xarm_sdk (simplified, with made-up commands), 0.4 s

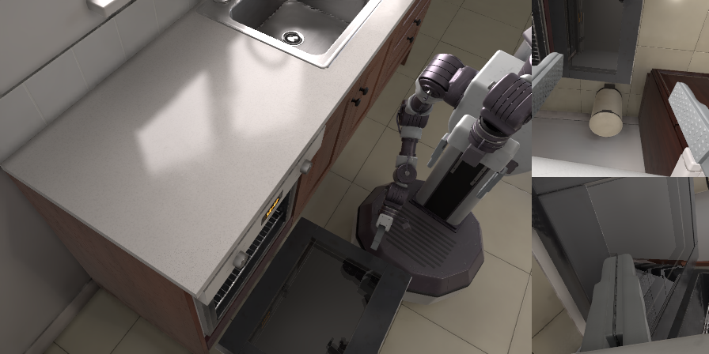R 325 -96 387, 82 23 -52, 53 2 85, 0. L 445 -19 1091, 0 0 -100, 0 100 0, 104. Camera 1112 -23 1823, -44 -33 -83, -65 76 5
right.set_servo_cartesian([324.7, -96.2, 386.6, 121.8, -5.9, 101.9])
right.set_gripper_position(0)
left.set_servo_cartesian([445.0, -19.3, 1090.8, 179.9, -0.1, -179.9])
left.set_gripper_position(850)

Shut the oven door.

right.set_servo_cartesian([273.3, -36.9, 318.7, 123.7, -8.3, 110.9])
left.set_servo_cartesian([445.0, -19.1, 1090.9, 179.9, -0.2, -179.9])
